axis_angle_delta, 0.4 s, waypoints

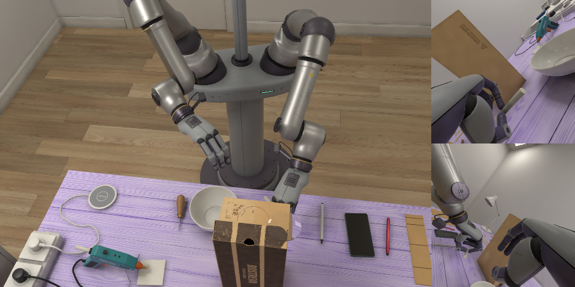R 599 -128 213, 48 33 -81, 71 40 58, 32, tips 17 27 137, 25 75 138, 5 76 138, -14 76 134. L 721 28 67, 32 -8 -94, -76 57 -31, 0, tips 18 -39 113, 24 -61 114, 6 -33 86, -11 -28 76. Camera 1284 -113 1095, -65 -2 -76, 8 99 -9

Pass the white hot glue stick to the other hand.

right position: 0.0 0.0 0.0; gripper: 3.2; thumb: 0.0 0.0 0.0; index: 0.0 0.0 0.0; middle: 0.0 0.1 0.0; ring: 0.0 0.0 0.0
left position: -2.9 -4.0 1.5; rotation: -0.75 0.31 0.59 16.9; thumb: 0.0 -0.3 -0.2; index: 0.0 0.3 -0.1; middle: 0.0 0.1 -0.4; ring: 0.0 0.0 -0.3
